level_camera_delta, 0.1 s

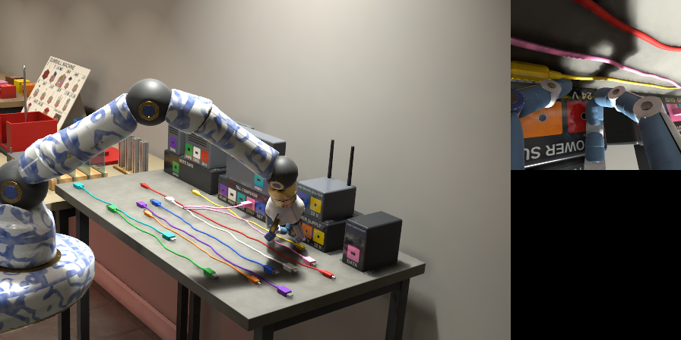R 118 624 1626, 14 77 63, -62 -43 66, 17, tips 0 -35 146, 7 3 146, -6 2 145. Base. Camera 653, 2 28 96, 100 -6 0

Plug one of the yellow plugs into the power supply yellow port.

R496500496500500500498t500498501i496499498m503500499 B500500500
